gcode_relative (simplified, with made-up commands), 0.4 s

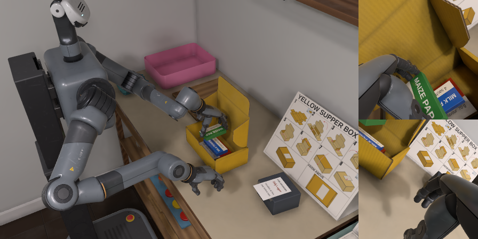R 341 -403 95, 13 -1 -99, 99 -1 13, 52, tips 17 12 123, 27 81 125, 6 81 124, -16 81 120. L 514 -165 126, 0 0 -100, -100 -2 0, 94, tips 17 8 123, 29 -102 124, 6 -102 125, -17 -100 121. Base. Camera -108 -1217 1123, 32 73 -61, 89 -45 -6

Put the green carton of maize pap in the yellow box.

T1 G91 G1 X0.0 Y0.0 Z0.0 A0.0 B0.0 C0.0 S52.8
T2 G91 G1 X2.4 Y-4.3 Z-32.2 A0.0 B0.0 C0.0 S79.3
T2 M100 (index) 0.9 0.9 0.8
